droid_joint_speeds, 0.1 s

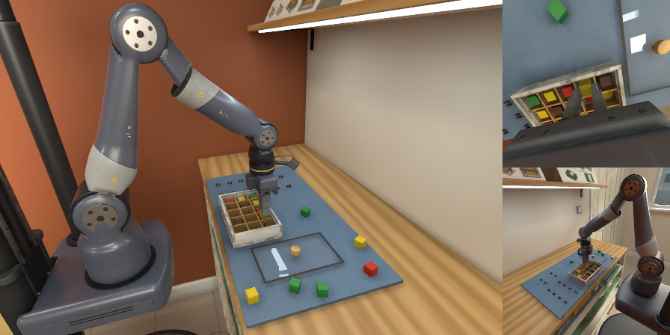R joints -6 28 101 0 50 6, 448 40 68, 0 0 -100, -1 -100 0, 21. Torso joints 498. Base. Camera 250 -600 509, 23 88 -42, 96 -27 -5

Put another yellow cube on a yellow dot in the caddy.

[0.00, 0.06, 0.00, 0.00, -0.06, -0.01, 0.82, 0.000, 0.000, 0.000, 0.00]
